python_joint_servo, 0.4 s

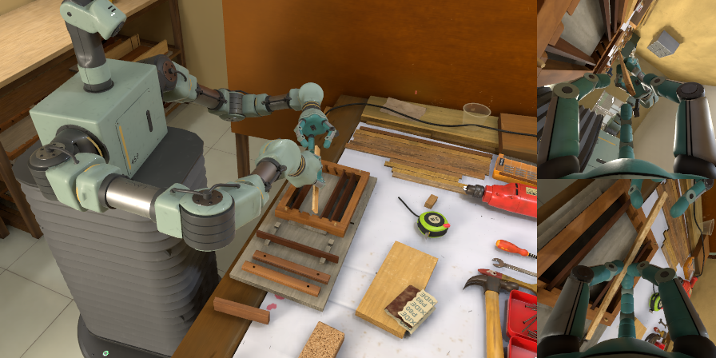R joints 94 15 -101 99 -117 43 -113, 528 142 112, 27 65 -71, 90 10 43, 3, tips 0 -13 146, 6 5 144, -6 5 144. L joints 22 45 -4 92 -84 88 -29, 501 251 124, 27 -96 -12, 88 19 44, 51, tips 0 34 147, 29 -17 147, -29 -17 146. Torso joints 263. Base. Camera 668 -801 911, -21 73 -65, 96 27 -1
right.servo_j([1.649, 0.261, -1.762, 1.730, -2.047, 0.755, -1.967])
right.gripper.move(0.003)
right.move_thumb(0.000, -0.013, 0.146)
right.move_index(0.006, 0.005, 0.144)
right.move_middle(-0.006, 0.005, 0.144)
left.servo_j([0.383, 0.780, -0.062, 1.598, -1.459, 1.542, -0.499])
left.gripper.move(0.051)
left.move_thumb(0.000, 0.034, 0.147)
left.move_index(0.029, -0.017, 0.147)
left.move_middle(-0.029, -0.017, 0.146)
torso.move(0.263)
base.move(0.000, 0.000, 0.000)

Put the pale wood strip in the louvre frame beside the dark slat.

right.gripper.move(0.000)
right.move_thumb(0.000, 0.000, 0.139)
right.move_index(-0.005, -0.003, 0.136)
right.move_middle(0.004, -0.002, 0.136)
left.servo_j([0.367, 0.821, -0.034, 1.587, -1.433, 1.570, -0.515])
left.move_middle(-0.028, -0.017, 0.147)
